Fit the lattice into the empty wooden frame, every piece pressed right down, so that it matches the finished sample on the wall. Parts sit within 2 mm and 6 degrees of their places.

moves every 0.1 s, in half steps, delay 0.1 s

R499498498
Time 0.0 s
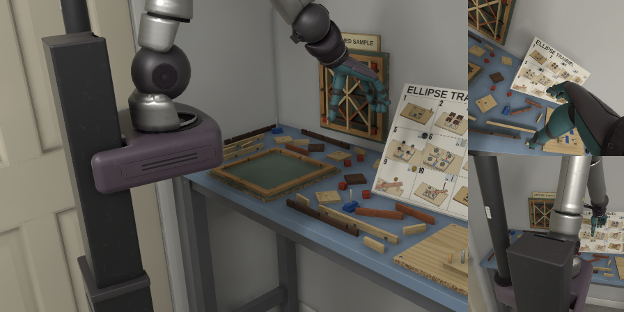C521 R559589543500600500591500540096t515488623i521606624m504606625r487607622l472604602e482468519

hold
Ri501500500r500489501l500498501
Ri502500500m501500500r500458494l502476507
Ri502500500m502500500r502437467l506446496
Rm502500500r503449447l507439468
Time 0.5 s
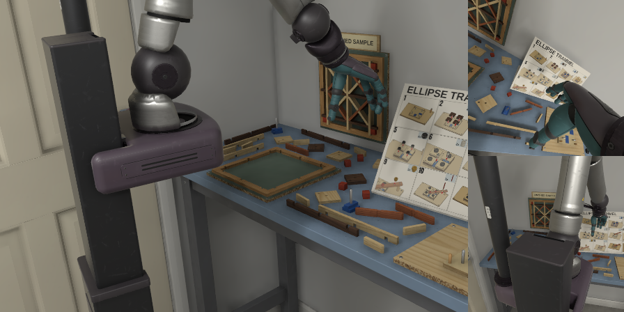C521 R559589543500600500591500540096t515488623i522605624m504606625r487577620l473589608e482468519

Rr502476456l505461455
Rr501496479l501489465
Rl500501483
Rt500501500i501499500m500499500r500501495
R499500506500496500500t500512501i500485501m500488500r500501496l501500497
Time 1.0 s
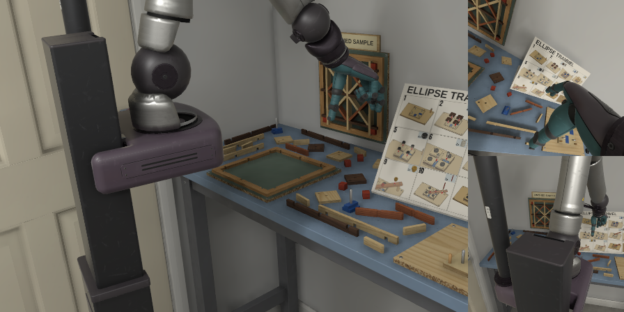C521 R559589543500600500591500540096t515488623i523605624m506606625r490539570l478539562e482468519

R498500518500490500500i500485501
R497500535500482500500t500514501i500487500m500488500
R498500552500474500500t500512500i500489500m500488500
R499498568500466500500t500513500i500488500m500488500
R501498581500460500500t500513500i500488500m500488500
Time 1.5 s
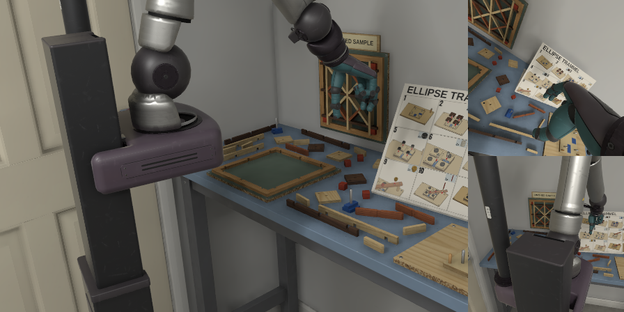C521 R559589549500600500587500550066t515506624i523585625m506588625r490540566l479539560e483468520

R501498588502456499500t500512500i500488500m500488500
R500498591502454499500t500510500i500488500m500488500
R498498592502454499500t500509500i500489500m500488500
R498498592500454500500t500509500i500495500m500489500
R499498594500454500500t500508500i500496500m500495500
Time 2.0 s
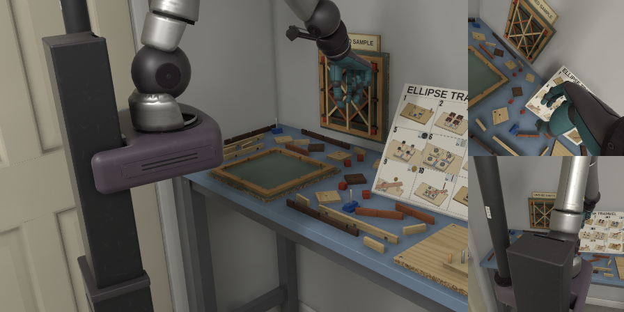C521 R560589568500600500566500575031t515523625i523567625m506570626r490540566l479539560e488470525

R499498594500454500500t500504500m500496500
R498498592500454500500t500501500
R498498592503454501500t500505499i500497499m500496499r500500499l500500499e541526530
R498498592503454501500t500501500i501500500m501500500e543528532
R500498591503454501500i500501500m500501500e544532534
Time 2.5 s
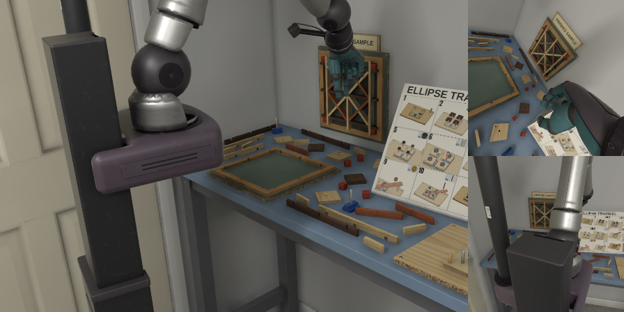C521 R560589588500600500538500592018t515530624i523563625m506563625r490540566l479539559e495475532

R500498591500454500500e541534540
R500500591500454500500r500500501l500500501
R499498587500456500500
R500500572502462499500
R500498550502474499500
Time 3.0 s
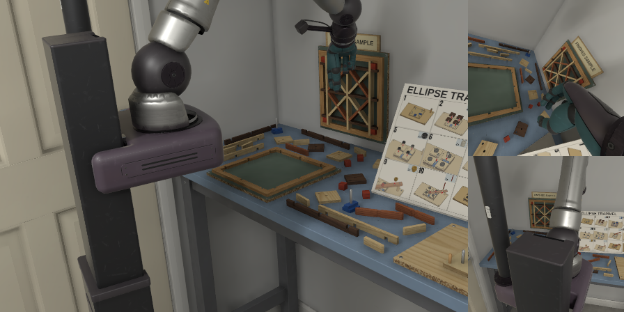C521 R560589607500600499506501600020t515529624i523565625m506565625r490540566l479539560e504482540

hold
hold
hold
hold
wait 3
R497496495
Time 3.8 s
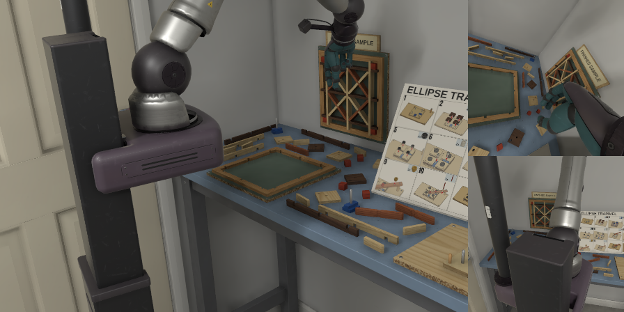C521 R560589612500600500498500600020t515529625i523565625m506565625r490540567l479539560e506485544

hold
hold
R499498496
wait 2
B500501500
B500507503
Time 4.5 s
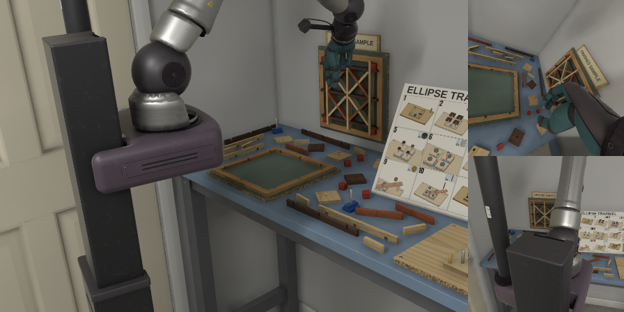C521 R560589612500600500498500600020t515529624i523565625m506565625r490540567l479539560e506484544

B501518508
B502530513
B503542518
B503551522
B503558524
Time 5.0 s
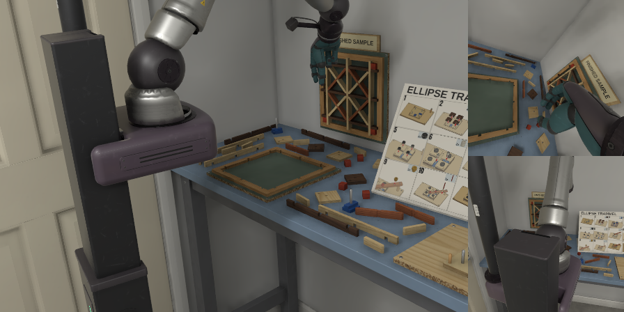C521 R551589629500600500494500600020t515529625i523565625m506565625r490540567l479539560e501485556

B502562526
B502564527
B503563528
B503561526
B503555524
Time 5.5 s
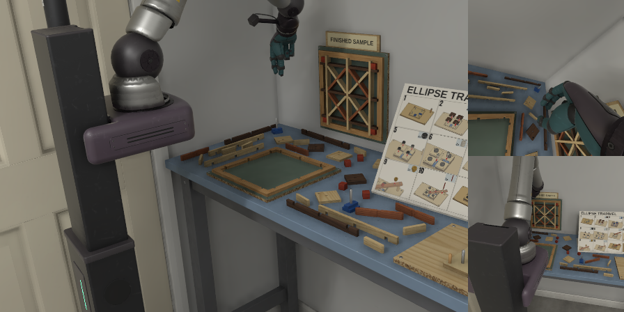C521 R525589670500600500484500599020t515529625i523565625m506565625r490540567l479539560e484484591

B502548520
B502538517
B501528512
B501515507
hold
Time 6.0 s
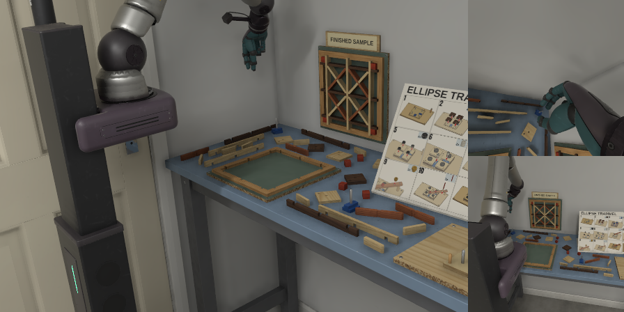C521 R507589694500600500478500598020t515529625i523565625m506565625r490540567l479539560e469484615

hold
hold
hold
hold
hold
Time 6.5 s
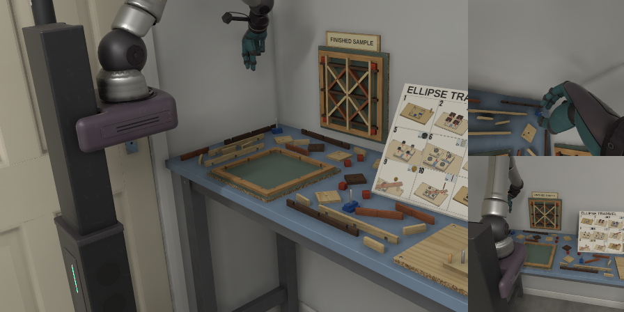C521 R507589694500600500478500597020t515529625i523565625m506565625r490540567l479539560e468484616

hold
hold
R500514507503496501500
R500532519506490501500
R501556535507482503500
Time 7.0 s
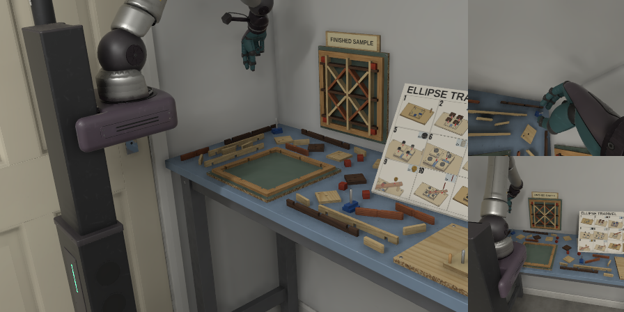C521 R507590695500600501477499597020t515529625i523565625m506565625r490540567l479539560e468485617

R503574548509476503500
R503592560512470504500
R505606569513466506500
R504616572514466507500e573634553
R503620570514468507500e566648553
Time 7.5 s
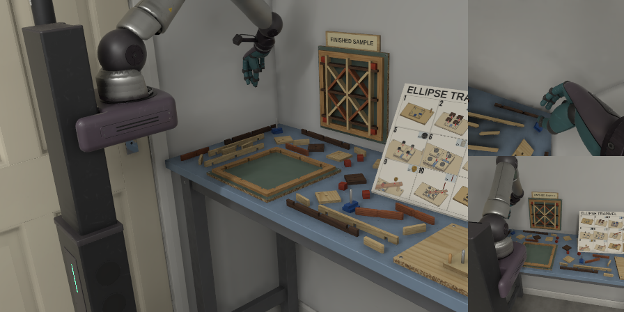C521 R508607707496600507458492591020t515529625i523565625m506565625r490540567l479539560e480500625

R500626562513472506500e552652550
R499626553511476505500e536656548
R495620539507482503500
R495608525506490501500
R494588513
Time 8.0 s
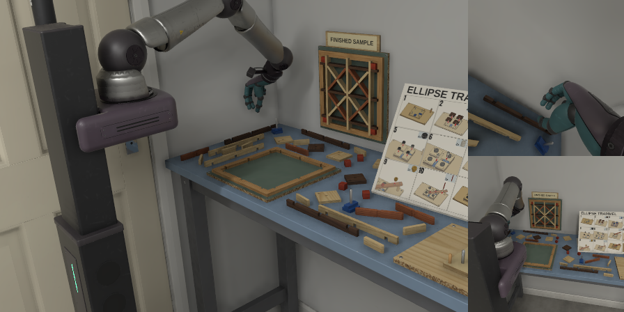C521 R508633720490599513443484581020t515529625i523565625m506565625r490540567l479539560e490530636

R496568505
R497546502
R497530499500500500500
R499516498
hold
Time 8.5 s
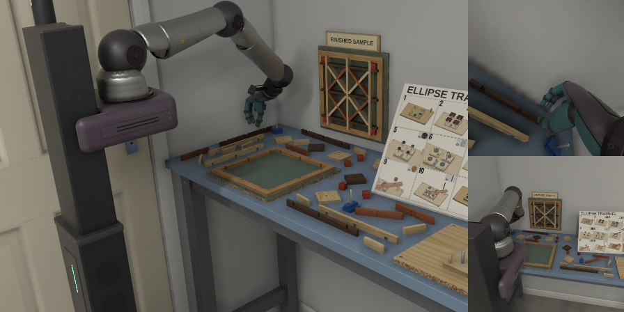C521 R507646722490599514442483580020t515529625i523565625m506565625r490540567l479539560e490544639

hold
hold
hold
R499482496
R496466491t500501500
R482454476496500498500t500506499i500498500m500497499r500500499l500500499e498436489
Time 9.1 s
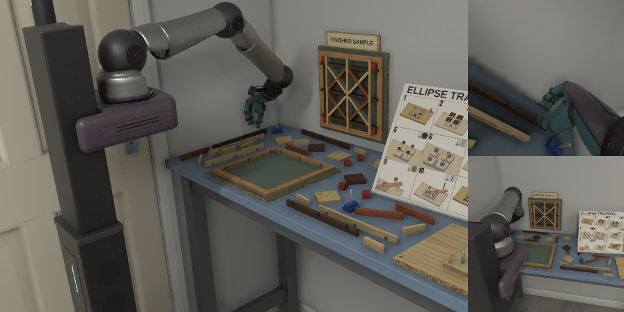C521 R507645722490599514442483580020t515529625i523565625m506565625r490540567l479539560e490545639

R463458458491500494500t500502500m500498500e494416487
R448478446487500492500t500505498i500497499m500497499
R444500444486500490500t500499500i500499500m500500501
R455522458490500492500l501500501
R472532473
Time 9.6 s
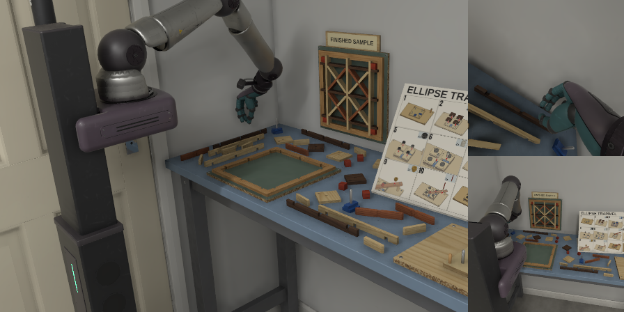C521 R499640713495600507442491581014t515533623i523562625m506562625r490540566l478539559e489529637

R487532487
R496526493m500500499
R498514497
hold
hold
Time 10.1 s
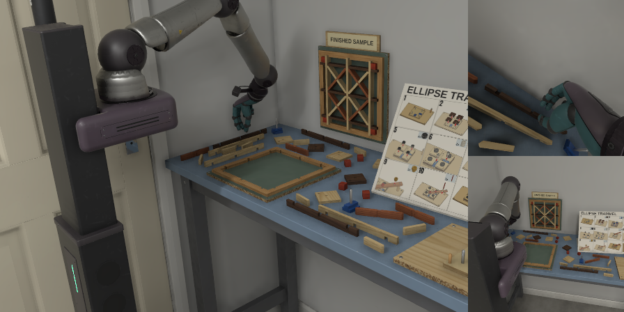C521 R497646711496600505442493581015t515532624i524562625m506563625r490540566l479539560e488530637

hold
R502506496499500498500
R502514496
R502524496
R501530497t500504500i500495500m500496500
R501530497
R501524497i500495500m500496500
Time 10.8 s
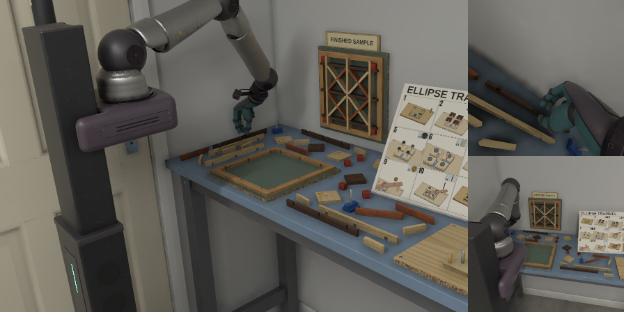C521 R497650711497600505442494581014t515532624i524561625m506562625r490540566l479539560e488533638

R501514497t500503500i500495500m500496500
Rt500503500i500495500m500496500
Rt500499500i500497500m500496500
Rt500502499m500499500
Rt501509497i499495498m500498498r500501499l500500498
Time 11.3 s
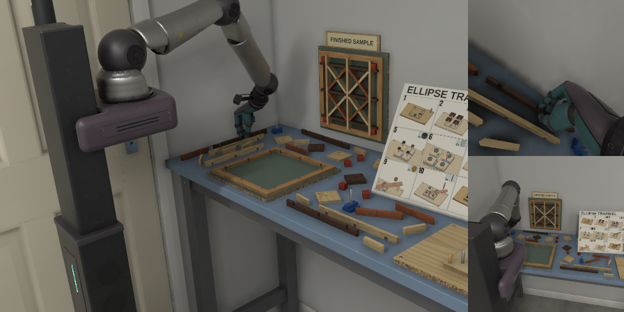C521 R497653711497600505442494581006t515535625i524555626m506556625r490540566l479539560e489536639

Rt502515495i498493497m500496497r500500497
Rt502516495i498492497m500494497l501500497
Ri498492497r500500497
Rr500500497l501500497
Rr500500497
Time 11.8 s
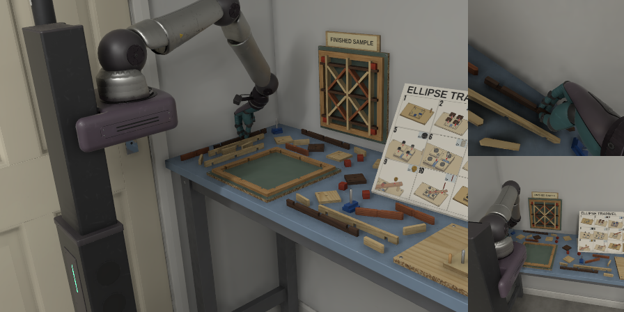C521 R497653711497600505442494581003t515537624i524555626m506556625r490540563l479539557e489536639

Rr500500497l500500498
Rr500500497l500500498
hold
Rr500501498l500501498
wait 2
R499480496r499501499l500501499e501486494
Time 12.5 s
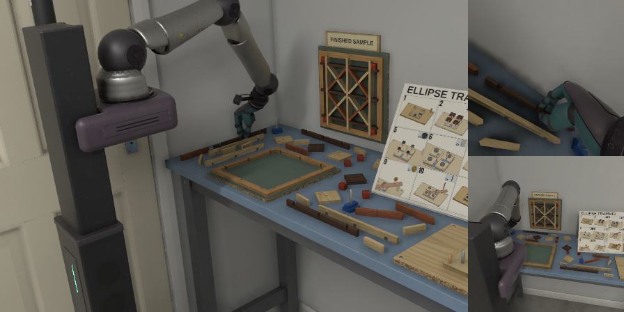C521 R497653711497600505442494581003t515537624i524555626m507556625r491541558l479540552e489536639

R499458496e499468491
R501426494e496444486
R502406492500502500500r500501499l500501499e489426483
R506388477500510500500e486402468
R510382457500520500500e486388454
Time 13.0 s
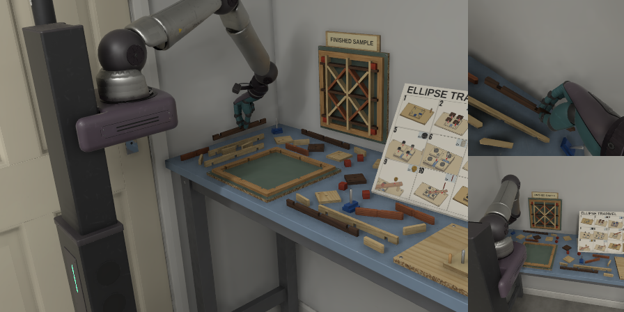C521 R498641710497600505442494581003t515537624i524555626m507556625r490542556l478542551e488528637

R515400432500532500500e493390435
R518428414500540500500e501404425
R520462403498546501500e512428420
R520482403500548500500
R522494402500550500500
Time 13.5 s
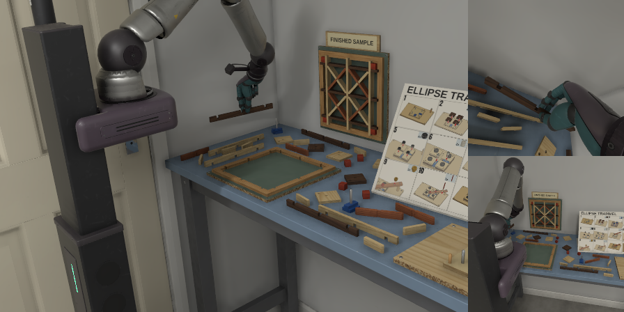C521 R501625696498600506465494593003t515537624i524555626m507556625r490542556l478542551e487507624

R521498400500550500500
R521498400500550500500
R518498404500550500500
R514498416498542501500e542504389
R509500430499532503500
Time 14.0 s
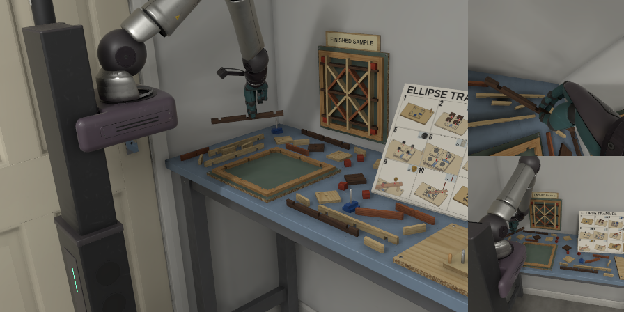C521 R506625676501600507500493600003t515537624i524555626m507556625r490542556l478542551e495501601

R506500443498526501500
R508500450500526500500
R513498439499532498500
R519498423500540500500
R522498409500548500500
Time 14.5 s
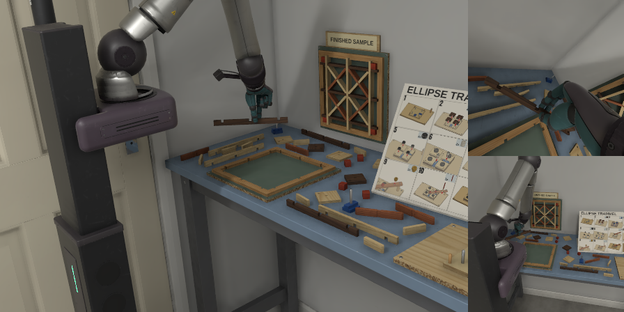C521 R508625664501600505521494598003t515537624i524555626m507556625r490542556l478542551e493496597

R523498404500550500500
R522498402499552498500
R522498402499550498500
R520500403499550498500
R521504405499550498500
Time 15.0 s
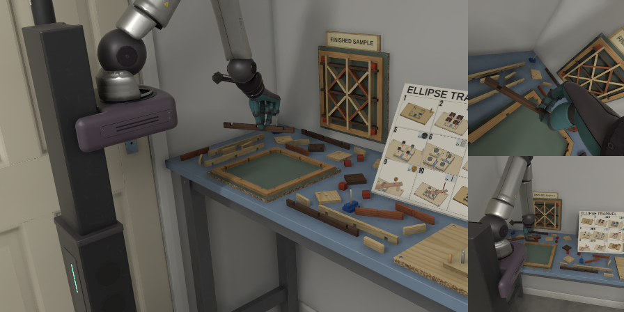C521 R512625644503600505554494584003t515537624i524555626m507556625r490542556l478542551e485490601

R521520405500550500500
R521540407500550500500
R517564427500538500500
R511580452499526498500
R506580477
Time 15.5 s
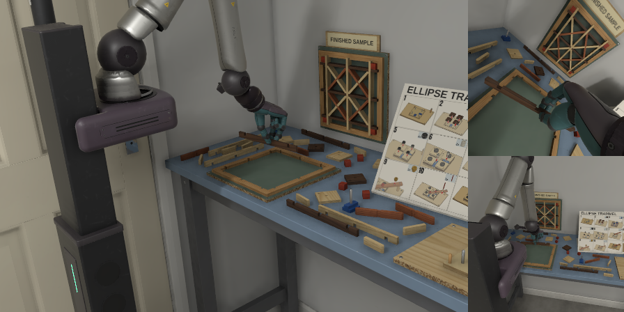C521 R517632626504600504579494561003t515537624i524555626m507556625r490542556l478542551e488493603

R502570489
R501550497
R499534498
hold
R499508498
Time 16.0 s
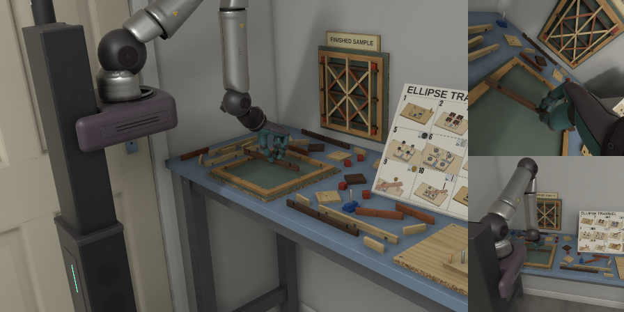C521 R517644624505600503581494559003t515537624i524555626m507556625r490542556l478542551e497507608

hold
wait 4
R498498501
hold
hold
hold
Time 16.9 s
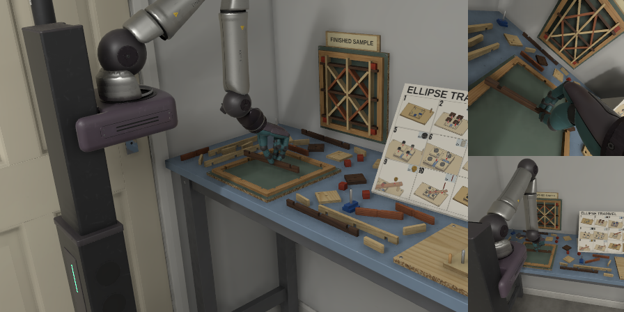C521 R518645625505600503581494559003t515537624i524555626m507556625r490542556l478542551e497508609

R501504497503502501500
R503510498503504501500
R505514497503506501500
R505514497501506502500
R503510498
hold
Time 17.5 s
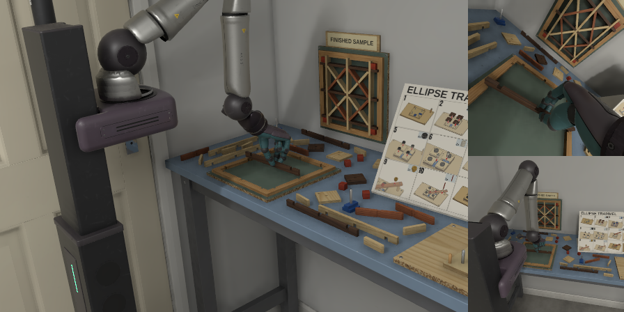C521 R518647625505600504582494557003t515537624i524555626m507556625r490542556l478542551e498510609

R499504498
R499506498
R499508498
R499508498
hold
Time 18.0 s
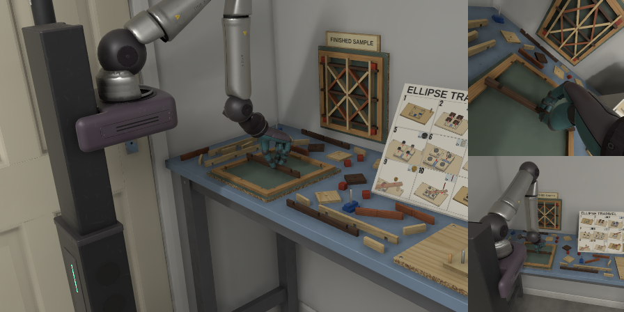C521 R519649625504600504583494556003t515537624i524555626m507556625r490542556l478542551e499511609

hold
hold
R499508498t504522491i498488495m499489495r500501500
R499512498t505531485i496483492m499485492
R499516498t505531484
R497518499t505532484i496483492m497484491
